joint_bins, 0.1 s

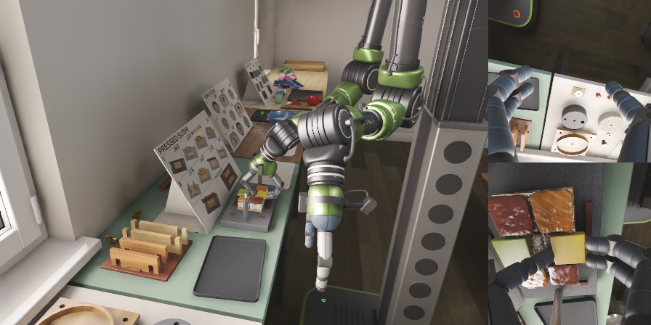R joints -48 2 70 -38 -49 -114, 397 55 843, 0 0 -100, -100 -2 0, 33, tips 0 -26 129, 12 25 130, -12 25 130. L joints 63 -15 116 -24 -69 -142, 196 541 1012, 0 0 -100, -16 99 0, 92, tips 0 55 145, 12 -54 147, -12 -54 146. Torso joints 838. Base. Camera 198 1061 1428, 23 -88 -41, -97 -25 0

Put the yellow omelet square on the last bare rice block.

128 128 128 128 128 128 76 128 128 128 128 129 128 128 129 128 128 128 128 128 128 128 186 128 128 128 128 128 128 128 128 128 128 128 128 128
